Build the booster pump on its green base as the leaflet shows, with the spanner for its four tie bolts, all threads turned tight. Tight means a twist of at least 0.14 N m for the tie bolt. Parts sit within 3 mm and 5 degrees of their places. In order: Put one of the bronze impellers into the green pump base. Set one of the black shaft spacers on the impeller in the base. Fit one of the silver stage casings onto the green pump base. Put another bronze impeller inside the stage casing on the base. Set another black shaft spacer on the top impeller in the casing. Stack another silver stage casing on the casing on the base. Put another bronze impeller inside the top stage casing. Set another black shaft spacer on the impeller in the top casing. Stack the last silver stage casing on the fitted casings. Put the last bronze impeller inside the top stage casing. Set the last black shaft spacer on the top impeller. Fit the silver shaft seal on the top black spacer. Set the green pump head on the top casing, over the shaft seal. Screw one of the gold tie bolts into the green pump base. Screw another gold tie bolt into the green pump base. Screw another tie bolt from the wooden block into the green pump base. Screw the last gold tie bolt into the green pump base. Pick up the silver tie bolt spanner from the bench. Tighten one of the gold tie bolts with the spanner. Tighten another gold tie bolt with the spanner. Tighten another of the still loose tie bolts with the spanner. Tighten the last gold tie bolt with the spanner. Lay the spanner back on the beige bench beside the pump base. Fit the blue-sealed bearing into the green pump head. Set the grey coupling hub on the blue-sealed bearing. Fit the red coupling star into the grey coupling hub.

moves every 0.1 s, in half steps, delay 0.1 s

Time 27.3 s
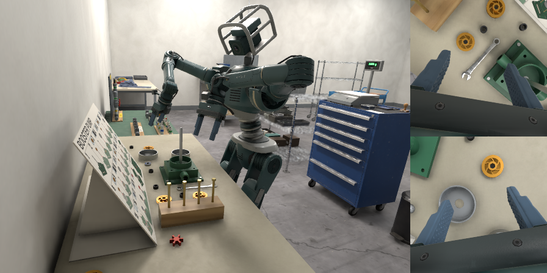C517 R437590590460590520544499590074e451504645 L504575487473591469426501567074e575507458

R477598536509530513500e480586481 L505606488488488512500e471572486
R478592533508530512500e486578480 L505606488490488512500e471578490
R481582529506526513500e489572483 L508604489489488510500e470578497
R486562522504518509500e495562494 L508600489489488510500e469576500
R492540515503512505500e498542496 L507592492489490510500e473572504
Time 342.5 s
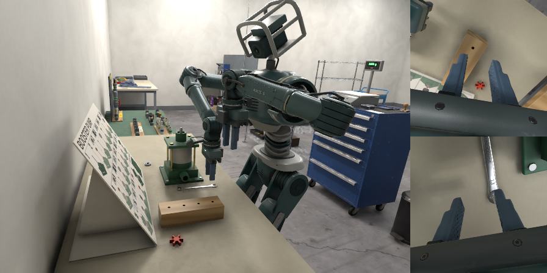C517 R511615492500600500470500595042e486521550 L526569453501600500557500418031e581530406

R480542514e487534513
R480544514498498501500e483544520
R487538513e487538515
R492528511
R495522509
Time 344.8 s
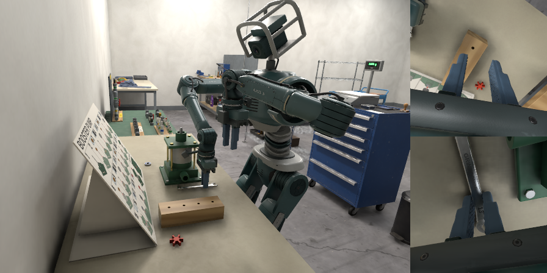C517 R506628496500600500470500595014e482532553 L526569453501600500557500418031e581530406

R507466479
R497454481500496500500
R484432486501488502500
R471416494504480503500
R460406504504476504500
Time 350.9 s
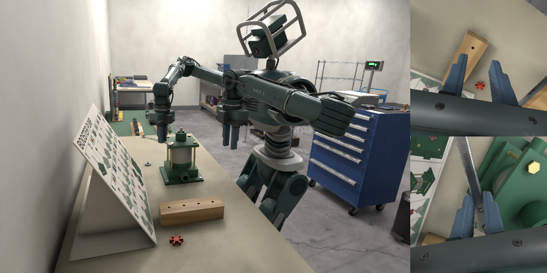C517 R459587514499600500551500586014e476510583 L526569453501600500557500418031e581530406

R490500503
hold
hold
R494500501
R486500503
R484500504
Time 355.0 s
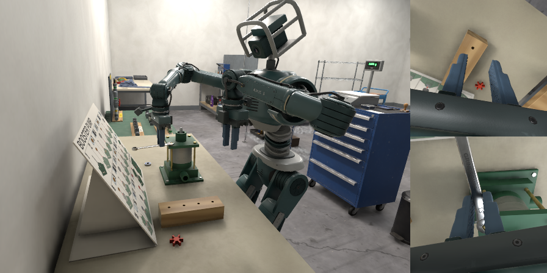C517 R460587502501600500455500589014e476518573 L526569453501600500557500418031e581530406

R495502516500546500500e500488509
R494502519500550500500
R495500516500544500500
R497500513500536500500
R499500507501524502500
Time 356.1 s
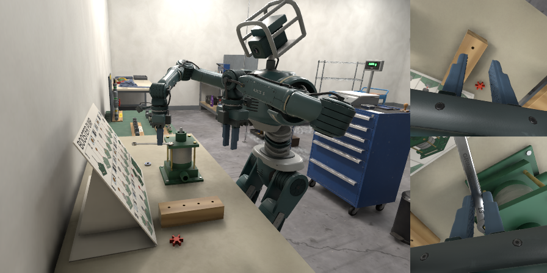C517 R458587507501600500496500600014e475515577 L526569453501600500557500418031e581530406

R489500492
R491500495
hold
hold
R494498496
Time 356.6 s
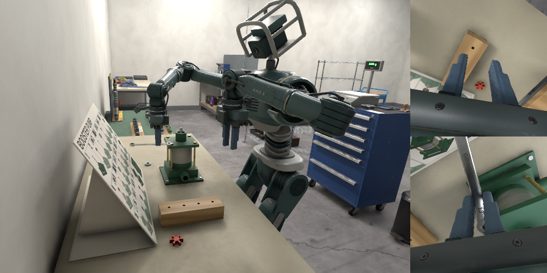C517 R456587506501600500492500600014e476516576 L526569453501600500557500418031e581530406

R488498495
R486500494
R488496495
R495480498
R499464503500502500500
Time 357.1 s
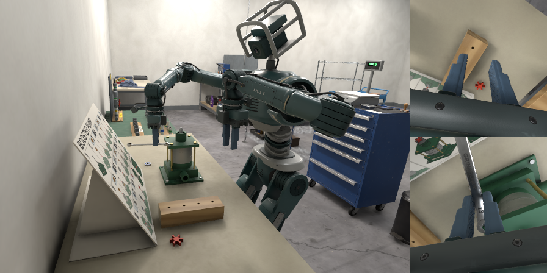C517 R454587505501600500492500600014e476517574 L526569453501600500557500418031e581530406

R509446518503510501500
R518432536505516502500
R526422548507522501500e511440541
R530420556509528500500
R536436569512534501500
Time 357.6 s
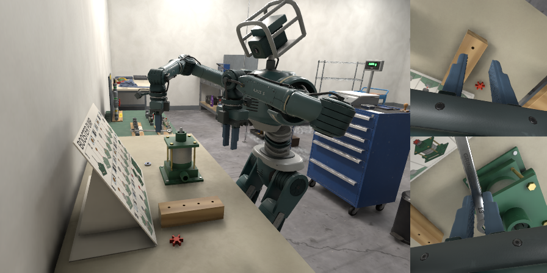C517 R457572511500600503504497600014e477507580 L526569453501600500557500418031e581530406

R544458581512538501500
R548492588513542500500
R548522588515542499500
R543552577513538498500e504500549
R536570565510532497500e499510538
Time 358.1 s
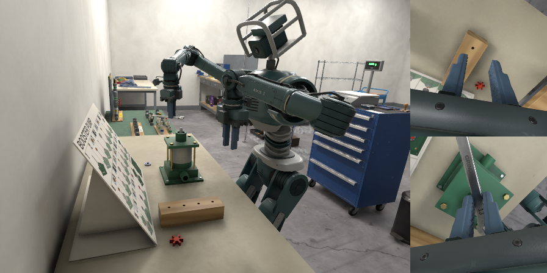C517 R469565532502599513538487592013e481497597 L526569453501600500557500418031e581530406

R527572551507524496500e494518528
R521562539505518497500
R513548522504512500500
R506536508
R503520501
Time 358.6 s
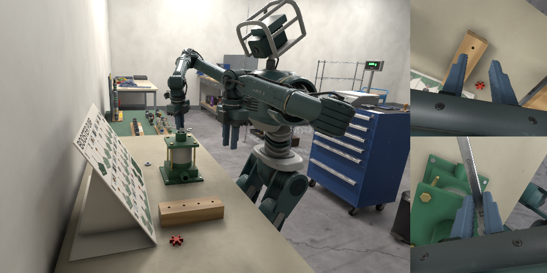C517 R476581545507598519556480580013e479501604 L526569453501600500557500418031e581530406

hold
hold
R500484500
R499466498500502500500
R496450487498508501500
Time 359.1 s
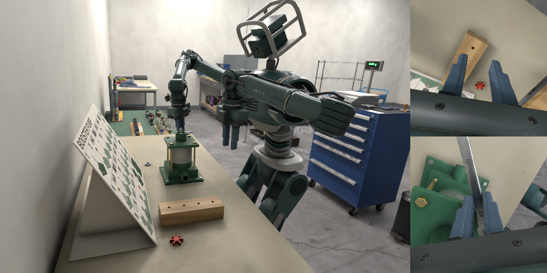C517 R476583545507598519556480580013e479502603 L526569453501600500557500418031e581530406

R493440472496516502500
R488426457493526504500e516466483
R485422443491536504500e518462473
R479446421488550508500
R474486408486558512500
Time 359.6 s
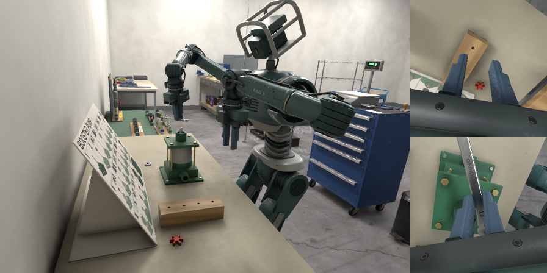C517 R474566536508599513571485569013e482495600 L526569453501600500557500418031e581530406

R475530414487554511500
R479556430490546512500
R485558452493532508500
R490544471496518504500
R496536488497508504500
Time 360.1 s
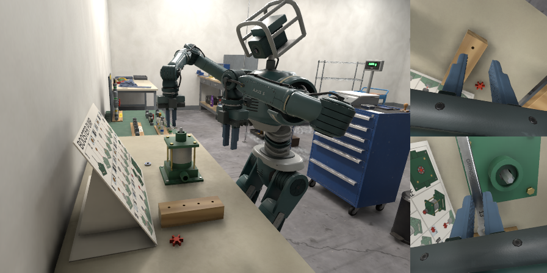C517 R468572516502600501595498532013e481496586 L526569453501600500557500418031e581530406

R498530496
R500528500
R501528502
R501528502e496508493
R500526500e498506492
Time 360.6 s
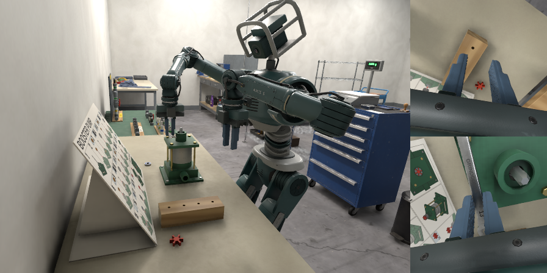C517 R467580515501600500596499529013e480500584 L526569453501600500557500418031e581530406

R500524500
R500522500
R500514500
hold
hold
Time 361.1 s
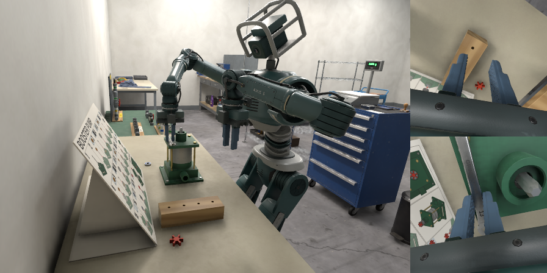C517 R468586515501600500596499529013e479502582 L526569453501600500557500418031e581530406

R500482500
R500460500499498498500
R500434500503490496500
R501418506504478496500
R509410522507466492500
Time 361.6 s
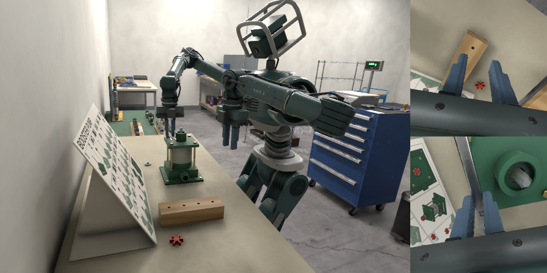C517 R467578515502600500595498532013e480499583 L526569453501600500557500418031e581530406

R517418547509458491500e512470534
R522452576511456490500e510478555
R527496596511458490500e503494570
R525540595512460492500
R518568581513462494500
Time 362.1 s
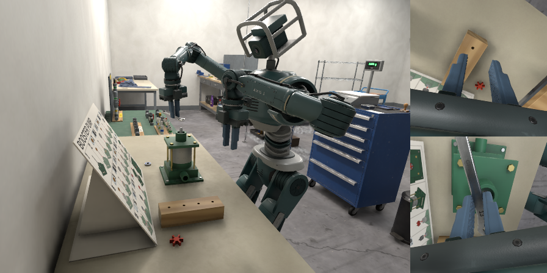C517 R472563530507599510577488563013e482494596 L526569453501600500557500418031e581530406

R511578564511468495500
R506572544507476496500
R503558525504486498500
R503540510502494499500
R501520502
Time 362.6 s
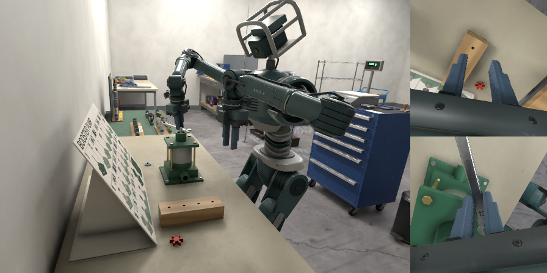C517 R475581545508598519557480580013e479502604 L526569453501600500557500418031e581530406

R499506498
hold
hold
R499494503
R498492505501500502500
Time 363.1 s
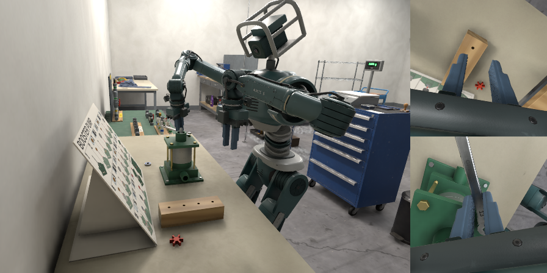C517 R475584545508598520556479580013e478503603 L526569453501600500557500418031e581530406

R498498505
R497504504e502494499
R498508501
R500510500
R501508502
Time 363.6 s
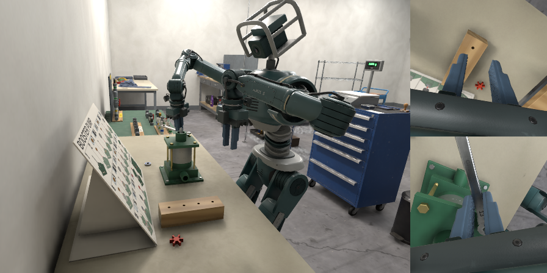C517 R475584546507598520557480580013e479502604 L526569453501600500557500418031e581530406

R500506500
R501502502
hold
R502500504
R502500504498500501500
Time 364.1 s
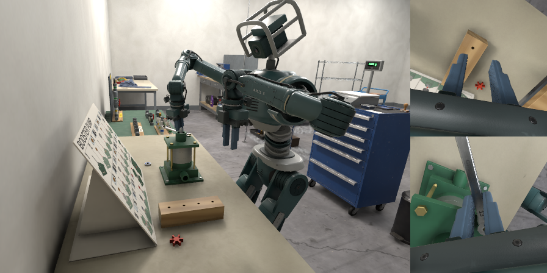C517 R475585547507598520557480580013e479503604 L526569453501600500557500418031e581530406

R502502504489500505500
R502506504481500507500
R499508503475500508500
R499510503477498507500
R500506500486498507500
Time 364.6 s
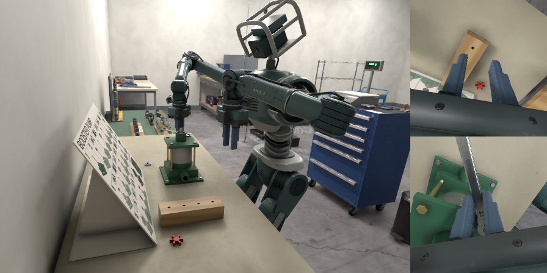C517 R475587547502600504558496581013e480504612 L526569453501600500557500418031e581530406

hold
hold
hold
R504500507499518498500
R509500513500536500500
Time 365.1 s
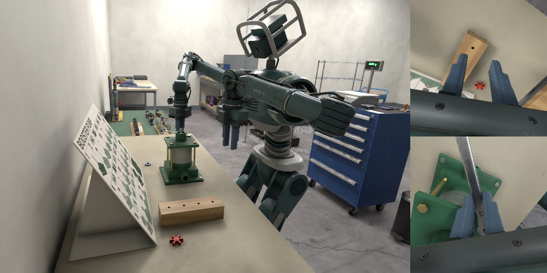C517 R475587547500600500559500581013e481505615 L526569453501600500557500418031e581530406

R515500517500548500500
R518500518500554500500e511486513
R521500516500556500500e512484510
R522500514502554499500e508490507
R523500511501554497500e508490507
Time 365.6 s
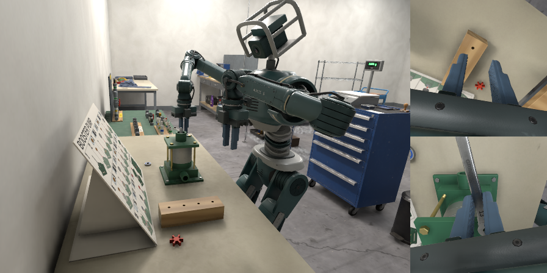C517 R480587551500600500589500546013e483502619 L526569453501600500557500418031e581530406

R524500508499556498500
R525500505500558500500
R526500503500556500500e502500504
R527500500500556500500e496510506
R526500498500556500500
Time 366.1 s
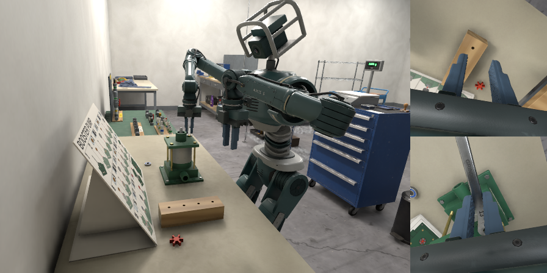C517 R487587553501600500600499496013e484500620 L526569453501600500557500418031e581530406

R526500494500556500500
R525498492500556500500
R523498488499556498500
R522498487499556498500
R520500486500550500500
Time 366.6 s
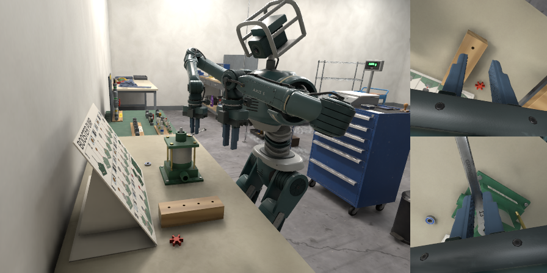C517 R493587552502600500585499448013e484500618 L526569453501600500557500418031e581530406

R514500488500542500500e502484481
R509500491500526500500
hold
hold
hold
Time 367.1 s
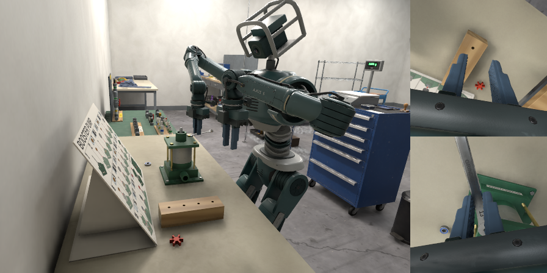C517 R496587550501600500571499430013e484497614 L526569453501600500557500418031e581530406

R498500501499496498500
R497500504500492500500
R500500509500492500500
R504498512
hold
R502500504
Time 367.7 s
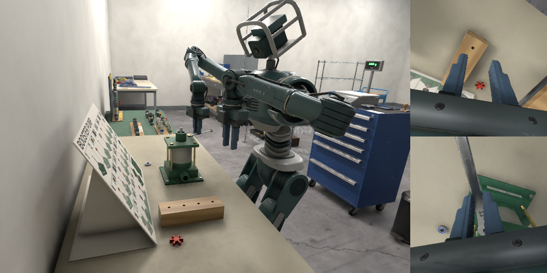C517 R496587551502600500574498433013e484498616 L526569453501600500557500418031e581530406

hold
hold
R504500507
R506500513
R506498513
R505494511
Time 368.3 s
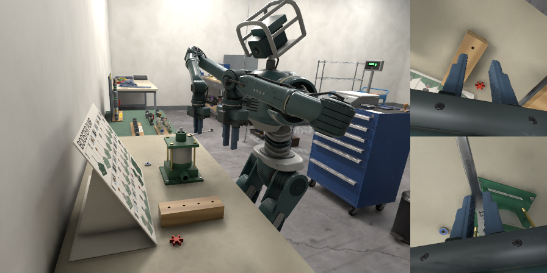C517 R497587553502600500574499433013e485498618 L526569453501600500557500418031e581530406

R503480505
R498466501500494500500
R488464493501470497500
R477470485504446496500
R471476483504436496500e493500481
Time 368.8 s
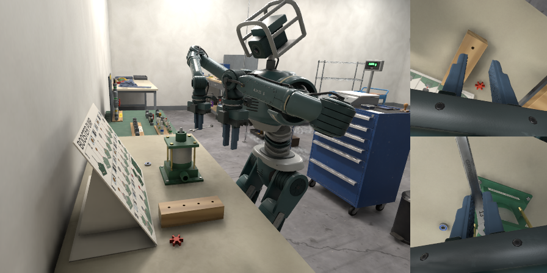C517 R496581554502600500580498440013e487497621 L526569453501600500557500418031e581530406

R471478481504432494500
R471478483504432494500
R471480483504432496500
R471480483504434496500
R471478481504432496500e489502474
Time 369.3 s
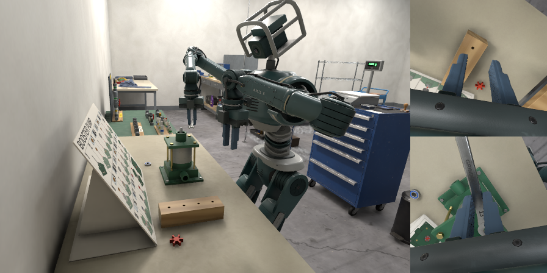C517 R488575549505600507600495498013e484498616 L526569453501600500557500418031e581530406

R471478481504432494500e491500473
R469478482504432494500e492502475
R470480484504432496500
R470480484504432496500
R471480481504434496500
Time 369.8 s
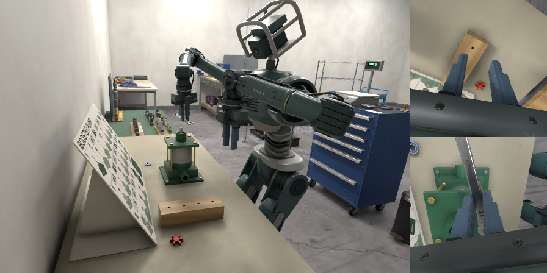C517 R480570544503599513581490557013e482499610 L526569453501600500557500418031e581530406

R471480481504434496500
R466482481504432496500e494502474
R463488478504432496500e493504472
R454500474504432496500e490512467
R445514469504436496500e489518463
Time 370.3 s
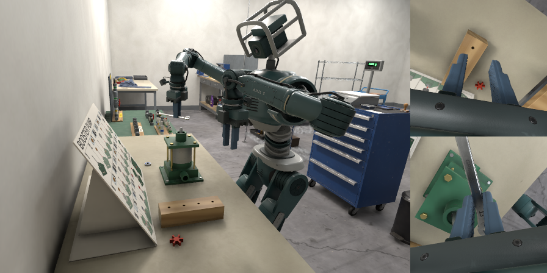C517 R471565539498598517532484593013e479501603 L526569453500600500557500418031e581530406

R434538466504446498500
R429558464503456501500
R435564468503468501500
R446560473501476502500
R468548485501486502500
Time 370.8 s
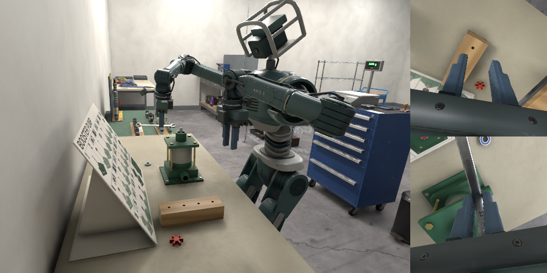C517 R454576530491598519486480597013e475510591 L526569453501600500557500418031e581530406

R486536494
R497520499
hold
hold
hold
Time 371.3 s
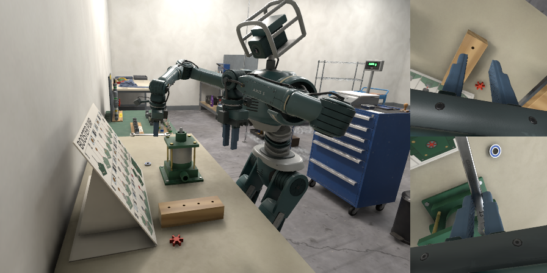C517 R450584528489598519481479596013e474515588 L526569453501600500557500418031e581530406

R502496499501502493500
R503494496504504485500
R503498496504502485500
R501504497
R500508500501500497500
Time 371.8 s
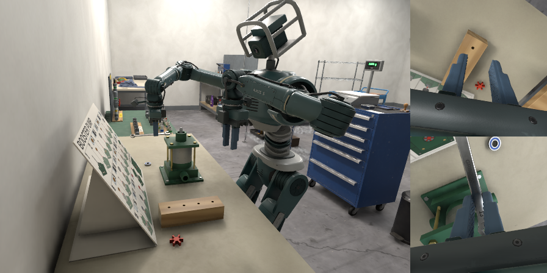C517 R450583528498598521480479596013e474516586 L526569453501600500557500418031e581530406

R500510500
R500508500
R500506500
R499502503
hold
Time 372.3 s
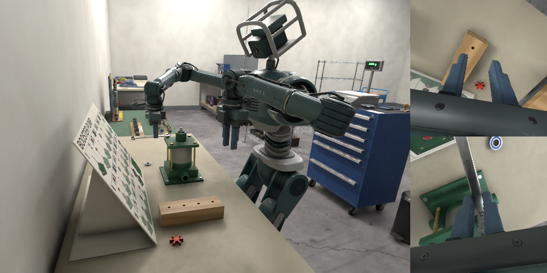C517 R450586528499598521480479596013e474517585 L526569453501600500557500418031e581530406

R499500503
R499500503497500499500
R499502503490500494500
R501504502481500489500
R500508500476500487500
